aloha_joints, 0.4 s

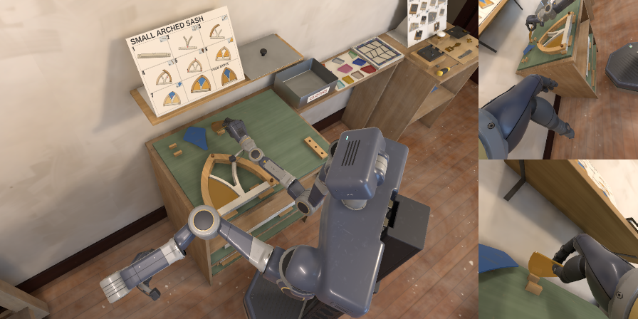R joints -2 13 20 78 -120 -12 115, 633 -394 112, 75 -41 -52, 46 -25 85, 0, tips 14 39 122, 21 51 125, 7 52 124, -10 43 56, -22 42 51. L joints 2 92 106 57 -79 -107 -141, 520 341 140, -1 0 -100, -9 100 0, 96, tips 15 12 123, 21 -106 124, 4 -106 125, -13 -107 122, -28 -104 102. Torso joints 598. Base. Camera 145 538 1314, 23 -53 -81, -89 -45 4
[0.027, 1.614, 1.858, 0.994, -1.372, -1.864, -2.458, 1.00, 0.015, 0.012, 0.123, 0.021, -0.106, 0.124, 0.004, -0.106, 0.125, -0.013, -0.107, 0.122, -0.028, -0.104, 0.102, -0.038, 0.235, 0.355, 1.358, -2.094, -0.216, 2.001, 0.00, 0.014, 0.039, 0.122, 0.021, 0.051, 0.125, 0.007, 0.052, 0.124, -0.010, 0.043, 0.056, -0.022, 0.042, 0.051, 0.598, 0.000, 0.000, 0.000]

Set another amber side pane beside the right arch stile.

[0.027, 1.614, 1.858, 0.993, -1.372, -1.864, -2.457, 1.00, 0.015, 0.012, 0.123, 0.021, -0.106, 0.124, 0.004, -0.106, 0.125, -0.013, -0.107, 0.122, -0.028, -0.104, 0.102, 0.076, 0.211, 0.204, 1.398, -2.288, -0.280, 2.219, 0.00, 0.017, 0.054, 0.117, 0.020, 0.039, 0.119, 0.006, 0.045, 0.120, -0.011, 0.043, 0.056, -0.022, 0.042, 0.051, 0.598, 0.000, 0.000, 0.000]
